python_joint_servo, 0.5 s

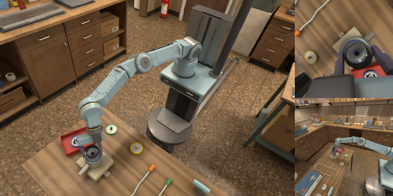R joints 14 78 39 33 -31 70 -85, 827 17 925, 25 43 -87, 87 -49 1, 61. Torso joints 580. Base. Camera 1064 380 1706, -58 -37 -72, -61 79 9
arm.servo_j([0.253, 1.369, 0.680, 0.582, -0.543, 1.220, -1.480])
arm.gripper.move(0.061)
torso.move(0.580)
base.move(0.000, 0.000, 0.000)

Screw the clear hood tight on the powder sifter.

arm.servo_j([0.259, 1.331, 0.652, 0.677, -0.509, 1.076, -1.285])
arm.gripper.move(0.044)
